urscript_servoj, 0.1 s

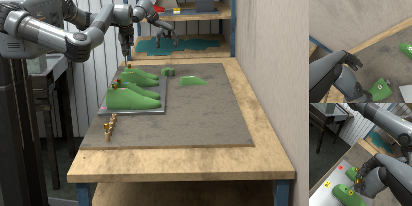R joints 68 13 -62 105 76 -69 -9, 365 233 190, 0 1 -100, -27 96 1, 9, tips 17 32 123, 25 59 125, 6 56 124, -14 43 56. L joints -14 66 13 120 40 -77 54, 486 504 171, 0 0 -100, -83 -56 0, 71, tips 17 -3 124, 28 -90 125, 6 -91 125, -13 -40 67. Torso joints 716. Base. Camera 1127 -1660 634, -30 90 -32, 95 30 -4
servoj([1.1809, 0.2354, -1.0771, 1.8301, 1.3303, -1.2017, -0.1606]) # right
rq_move(231) # right
set_thumb([0.017, 0.032, 0.123]) # right
set_index([0.025, 0.059, 0.125]) # right
set_middle([0.006, 0.056, 0.124]) # right
set_ring([-0.014, 0.043, 0.056]) # right
servoj([-0.2484, 1.1583, 0.2226, 2.1016, 0.6964, -1.3415, 0.9459]) # left
rq_move(65) # left
set_thumb([0.017, -0.003, 0.124]) # left
set_index([0.028, -0.090, 0.125]) # left
set_middle([0.006, -0.091, 0.125]) # left
set_ring([-0.013, -0.040, 0.067]) # left
set_torso([0.716])
set_base([0.000, 0.000, 0.0000])

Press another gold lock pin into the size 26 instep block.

servoj([1.1590, 0.2299, -1.1028, 1.8117, 1.3174, -1.1811, -0.1777]) # right
rq_move(255) # right
set_thumb([0.019, 0.043, 0.120]) # right
set_index([0.024, 0.050, 0.122]) # right
set_middle([0.006, 0.053, 0.123]) # right
set_ring([-0.013, 0.042, 0.057]) # right
rq_move(66) # left
set_thumb([0.016, -0.003, 0.124]) # left
set_middle([0.006, -0.090, 0.125]) # left
set_ring([-0.013, -0.041, 0.067]) # left
set_base([0.000, 0.000, -0.0003])
